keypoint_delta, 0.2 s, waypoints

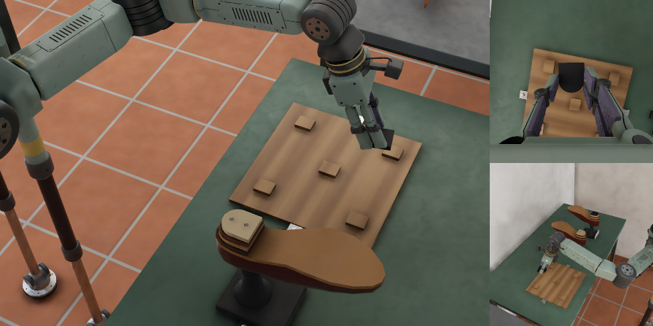R 188 965 937, 35 93 -11, -28 0 -96, 40. Camera 1091, -3 74 67, 100 4 0

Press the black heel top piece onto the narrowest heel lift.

R468475466495500483500500510
